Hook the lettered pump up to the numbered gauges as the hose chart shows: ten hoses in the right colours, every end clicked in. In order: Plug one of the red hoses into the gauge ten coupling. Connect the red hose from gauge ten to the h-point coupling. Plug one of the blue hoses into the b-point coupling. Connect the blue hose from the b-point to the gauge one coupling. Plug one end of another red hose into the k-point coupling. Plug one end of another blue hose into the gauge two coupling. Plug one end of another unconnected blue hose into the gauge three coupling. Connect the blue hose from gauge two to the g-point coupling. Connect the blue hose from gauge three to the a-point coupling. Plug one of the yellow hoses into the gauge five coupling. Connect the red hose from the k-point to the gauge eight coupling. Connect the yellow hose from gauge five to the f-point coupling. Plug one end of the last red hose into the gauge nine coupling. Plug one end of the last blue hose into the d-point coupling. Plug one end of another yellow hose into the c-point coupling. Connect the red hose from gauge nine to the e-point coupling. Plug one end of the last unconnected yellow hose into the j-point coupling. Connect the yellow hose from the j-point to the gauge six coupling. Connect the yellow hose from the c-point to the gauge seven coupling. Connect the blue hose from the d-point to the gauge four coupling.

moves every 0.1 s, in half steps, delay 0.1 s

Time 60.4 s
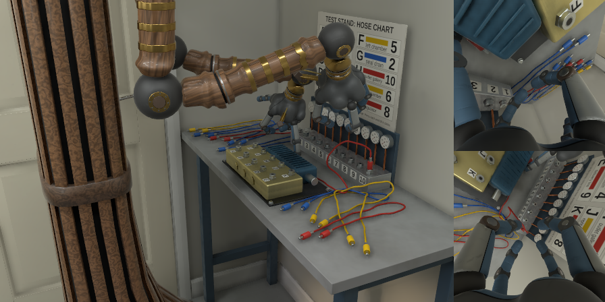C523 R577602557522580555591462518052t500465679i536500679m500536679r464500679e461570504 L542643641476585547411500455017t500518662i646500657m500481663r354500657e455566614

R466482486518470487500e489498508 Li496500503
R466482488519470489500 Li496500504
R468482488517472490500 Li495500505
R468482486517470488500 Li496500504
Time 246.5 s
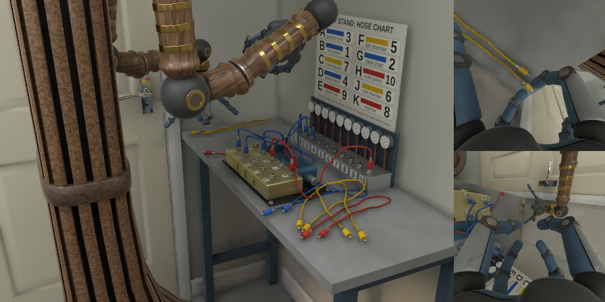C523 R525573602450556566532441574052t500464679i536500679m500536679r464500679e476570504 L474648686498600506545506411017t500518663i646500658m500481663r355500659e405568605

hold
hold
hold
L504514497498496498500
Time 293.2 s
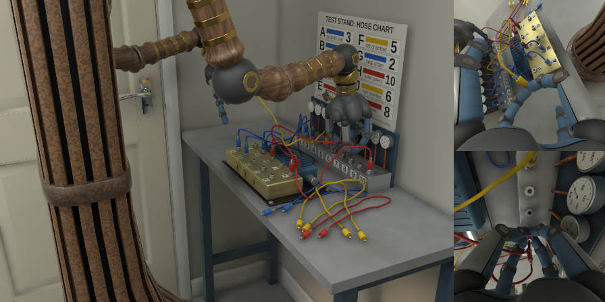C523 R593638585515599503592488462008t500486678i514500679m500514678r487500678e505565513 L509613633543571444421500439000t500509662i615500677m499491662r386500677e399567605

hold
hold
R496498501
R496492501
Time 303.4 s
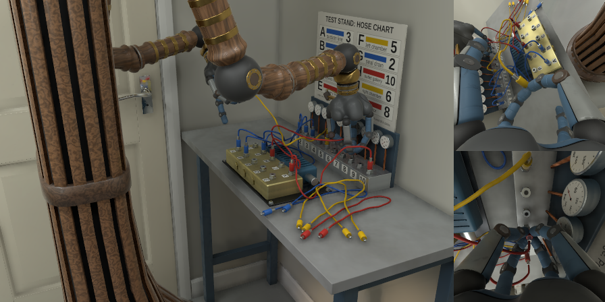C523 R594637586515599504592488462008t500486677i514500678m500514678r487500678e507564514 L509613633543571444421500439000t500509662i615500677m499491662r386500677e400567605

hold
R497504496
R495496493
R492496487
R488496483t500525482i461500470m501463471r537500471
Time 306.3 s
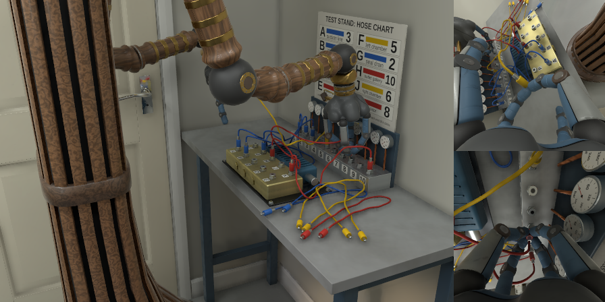C523 R592637584515599504592488462008t500486677i514500678m500514678r487500678e503565512 L509613633543571444421500439000t500509662i615500677m500491662r385500677e400567605

R515496504t500525483i461500470m501463472r537500472
R510500503t500520487i468500477m501470479r530500479
R506504501i469500478m501471480r529500480
R502508500
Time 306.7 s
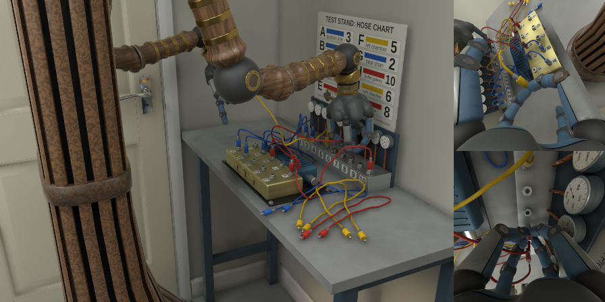C523 R594637585515599504592488462008t500486677i514500678m500514678r487500678e506564513 L509613633543571444421500439000t500509662i615500677m500491662r385500677e399567605

R500512498t500522485i465500474m501467476r533501476
R497512496t500525482i462500470m501464472r536500472
Rt500528480i459500466m501460468r540500468
hold
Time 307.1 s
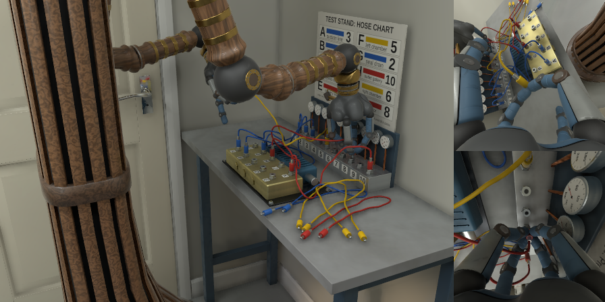C523 R594638586515599504592488462008t500486677i514500678m500514678r487500678e506564514 L509613633543571444421500439000t500509662i615500677m500491662r385500677e400567605

R497512496
hold
R497506496
R497498496
R496498501
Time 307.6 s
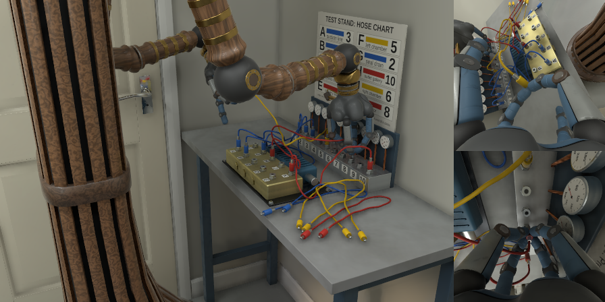C523 R594637586515599504592488462008t500487677i514500678m500514678r487500678e506564514 L509613633543571444421500439000t500509662i615500677m500491662r385500677e400567605

R492500503t500525482i461500469m501463471r537500471
R492502501t500521486i467500476m501469478r531501478
R496506499t500523484i464500472m501466474r534501474
R498510498t500526481i460500468m501462470r538500470
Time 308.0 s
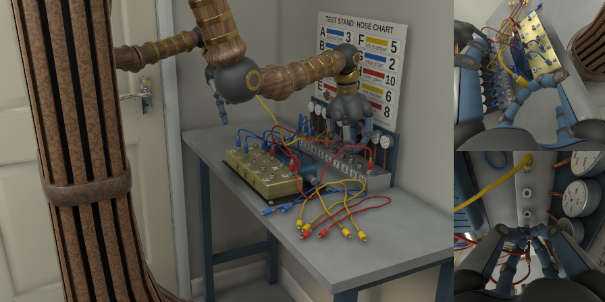C523 R594637586515599504592488462008t500486677i514500678m500514678r487500678e506564514 L509613633543571444421500439000t500509662i615500677m500491662r385500677e399567605

R498512498t500527480i459500466m501460468r540500468
hold
R497512496
hold
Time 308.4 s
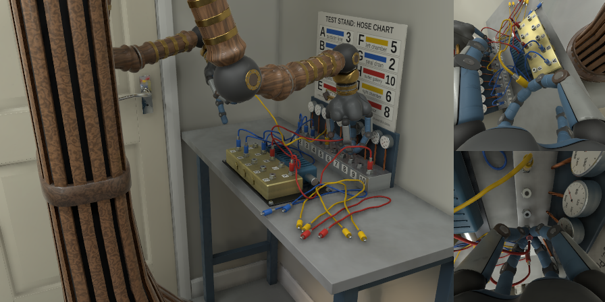C523 R594638586515599504592487462008t500487677i514500678m500514678r487500678e506564514 L509613633543571444421500439000t500509662i615500677m500491662r385500677e400567605

hold
R497504496
R497496496
R497496490
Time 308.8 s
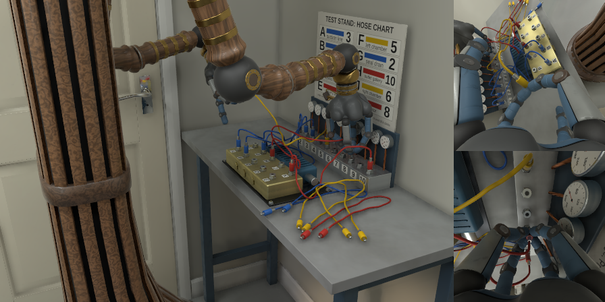C523 R594637586515599504592488462008t500487677i514500678m500514678r487500678e506564514 L509613633543571444421500439000t500509662i615500677m500491662r385500677e400567605

R498496482t500525483i461499470m501463472r537500472
R498500486t500520487i468499477m501470479r530501479
R497506494t500519488i469499478m501471480r529501480
R498508498
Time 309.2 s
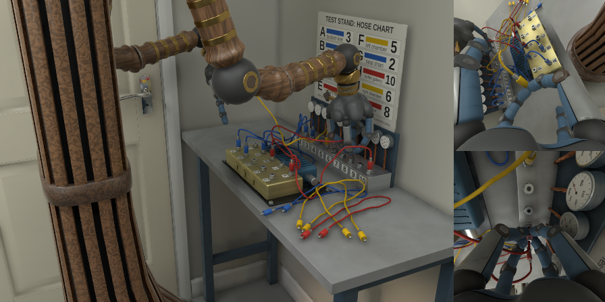C523 R594637584515599504592488462008t500486677i514500678m500514678r487500678e504565513 L509613633543571444421500439000t500509662i615500677m500491662r385500677e399567605

R498512498t500522485i465500474m501467476r533501476
Rt500525482i462500470m501464472r536501472
R498512498t500528480i458500466m501461468r539500468
hold
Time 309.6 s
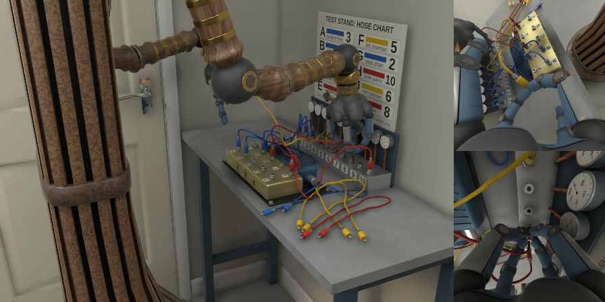C523 R594638584515599504592488462008t500486677i514500678m500514678r487500678e505565513 L509613633543570444421500439000t500509662i615500677m500491662r385500677e400567605

hold
R498504498r539500469
R496496499
R492496503
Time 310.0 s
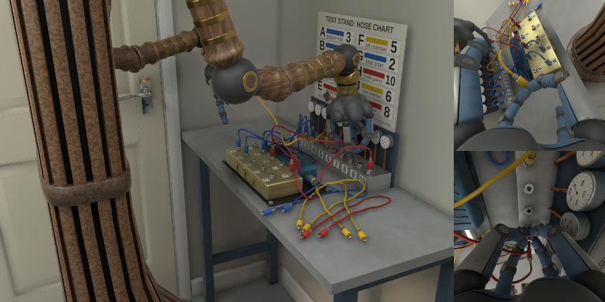C523 R594638584515599504592488462008t500487677i514500678m500514678r487500678e505565513 L509613633543571444421500439000t500509662i615500677m500491662r385500677e400567605

R489498508t500525482i461500469m501463471r537500472
R491500505t500520487i468500477m501470479r530501479
R496504501i469500478m501471480r529501480
R498508500
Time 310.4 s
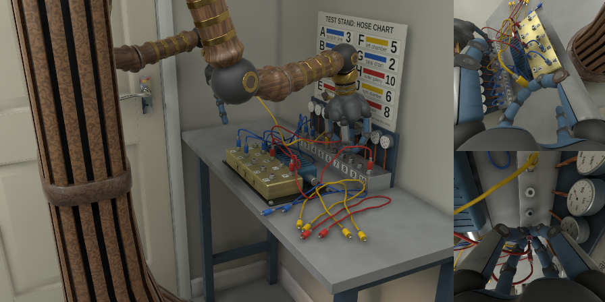C523 R592637586515599504592488462008t500486677i514500678m500514678r487500678e504565513 L509613633543571444421500439000t500509662i615500677m500491662r385500677e399567605

R498512498t500522485i465499474m501467476r533500476
R498512498t500525482i462499470m501464472r536500472
Rt500527480i458500466m501460468r539500468
R498512498
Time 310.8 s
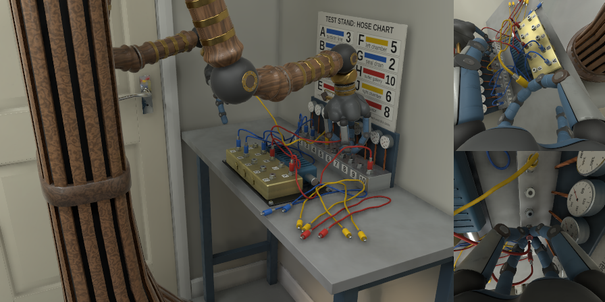C523 R592638586515599504592487462008t500486677i514500678m500514678r487500678e504565513 L509613633543571444421500439000t500509662i615500677m500491662r385500677e400567605

Rr539500469
R498510498
R498494498
R498480498
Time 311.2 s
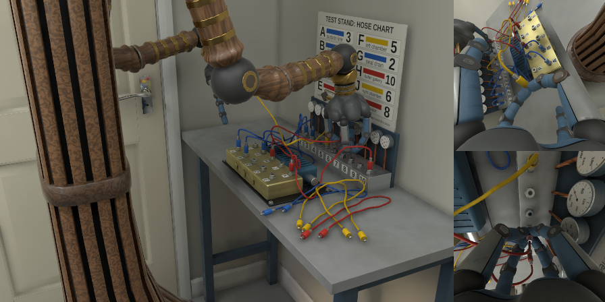C523 R592638586515599504592488462008t500487677i514500678m500514678r487500678e504565513 L509613633543571444421500439000t500509662i615500677m500491662r385500677e400567605

R500480498t500525482i461499469m501463471r537500472
Rt500520487i468499477m501470479r530500480
Rt500519488i469499478m501471480r529500481
Rr529500480
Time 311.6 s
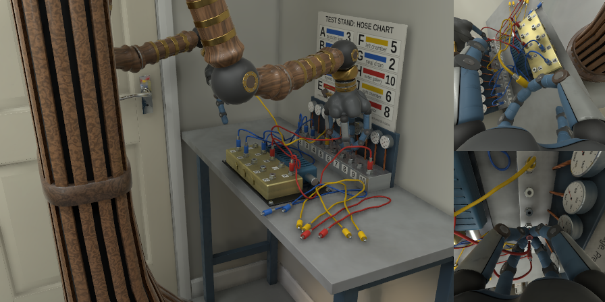C523 R592635586515599504592488462008t500486677i514500678m500514678r487500678e504565513 L509613633543571444421500439000t500509662i615500677m500491662r385500677e399567605

R498498498i469500478
hold
R501504496
R503512492
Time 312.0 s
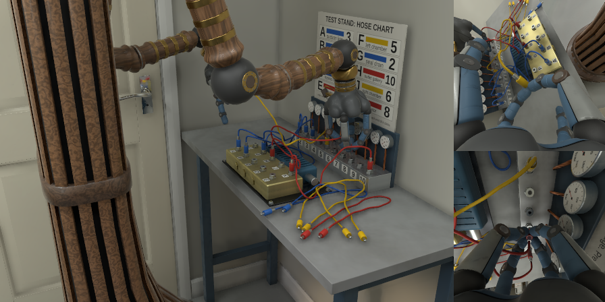C523 R592635586515599504592488462008t500486678i514500678m500514678r486500678e504565513 L509613633543571444421500439000t500509662i615500677m500491662r385500677e399567605

R501512492
R499510496
R498510498
R498508498
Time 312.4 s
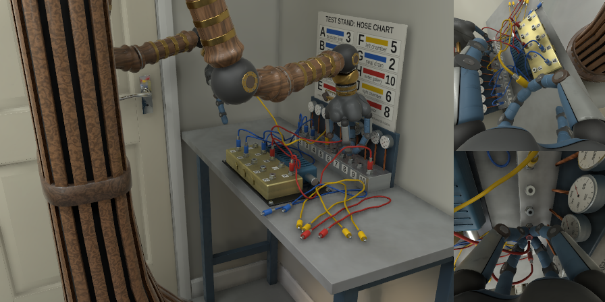C523 R593638585515599504592488462008t500486678i514500678m500514678r486500678e504565513 L509613633543571444421500439000t500509662i615500677m500491662r385500677e399567605

R497506496t500523485i465500475m501467477r533501476
Rt500526482i462500470m501464472r537501472
Rt500528480i459500466m501461468r540501468
hold
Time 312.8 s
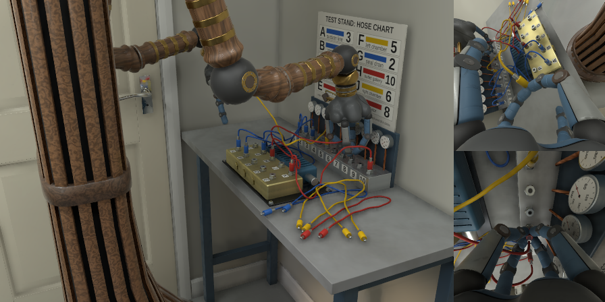C523 R593638585515599504592488462008t500486677i514500678m500514678r487500678e504565513 L509613633543571444421500439000t500509662i615500677m500491662r385500677e399567605

hold
R500508498
R502510500
R502512500
R502514500
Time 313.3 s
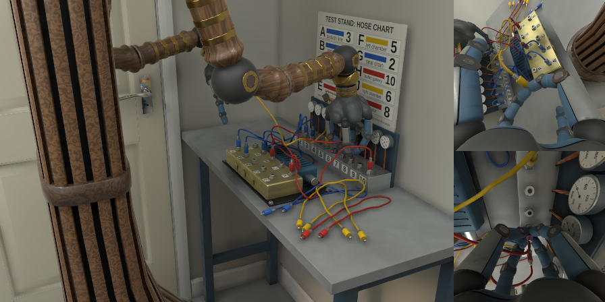C523 R593639585515599504592488462008t500487677i514500678m500514678r487500678e504565513 L509613633543571444421500439000t500509662i615500677m500491662r385500677e400567605

R502516500
R502520498
R502518498
hold
